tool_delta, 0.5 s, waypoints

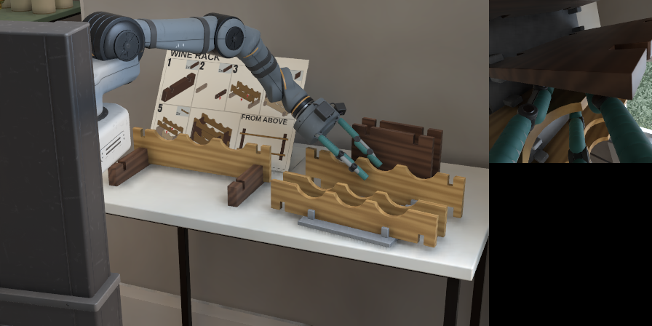R 277 710 1770, 68 59 -43, 70 -70 14, 40. Base. Camera 786, -1 36 93, 100 1 0

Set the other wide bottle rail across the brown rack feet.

R500500500500500499460 B500501500
